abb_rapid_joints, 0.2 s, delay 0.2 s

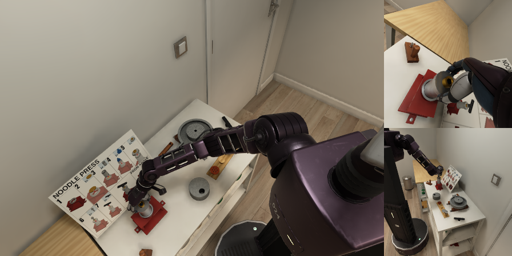R joints 13 35 -16 73 52 -46 -25, 491 -292 166, -1 0 -100, 93 36 -1, 51, tips 11 9 105, 20 72 106, 5 72 105, -8 34 52, -17 33 47. Torso joints 929. Base. Camera 315 74 1097, -11 -59 -80, -96 27 -7
MoveAbsJ [12.9,34.9,-16.2,73.3,52.2,-46.0,-25.2], vmax, fine, tool0;
g_MoveTo 50.9;
Set_thumb [10.7,8.5,104.7];
Set_index [20.1,72.1,105.6];
Set_middle [4.9,72.0,105.1];
Set_ring [-8.0,33.6,52.0];
Set_little [-17.4,33.2,47.0];
Set_torso [928.5];
Set_base [0.0,0.0,0.0];

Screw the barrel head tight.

MoveAbsJ [8.8,11.7,2.0,82.6,-9.2,-60.5,35.3], vmax, fine, tool0;
g_MoveTo 35.9;
Set_thumb [14.7,28.6,101.7];
Set_index [19.0,62.5,105.4];
Set_middle [4.6,61.8,103.1];
Set_ring [-8.0,33.5,49.8];
Set_little [-17.4,33.2,44.3];
Set_base [0.0,0.1,0.0];
